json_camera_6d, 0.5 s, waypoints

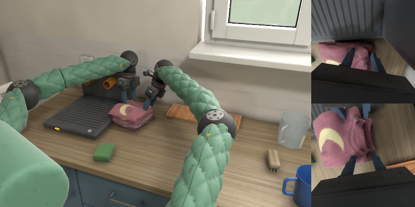R -33 10 1390, -34 79 51, 48 -32 82, 48. L -135 -16 1443, -4 93 37, 66 -26 70, 47. Camera 744, -2 -88 -47
{"right": {"position": [-0.033, 0.010, 1.390], "rotation": [-0.806, -0.528, 0.267, 0.481, -0.323, 0.815], "gripper": 0.048}, "left": {"position": [-0.135, -0.016, 1.443], "rotation": [-0.748, -0.273, 0.604, 0.662, -0.255, 0.705], "gripper": 0.047}}

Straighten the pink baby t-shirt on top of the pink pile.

{"right": {"position": [-0.033, 0.003, 1.383], "rotation": [-0.797, -0.535, 0.280, 0.478, -0.275, 0.834], "gripper": 0.054}, "left": {"position": [-0.138, -0.023, 1.439], "rotation": [-0.767, -0.281, 0.576, 0.635, -0.210, 0.743], "gripper": 0.053}}
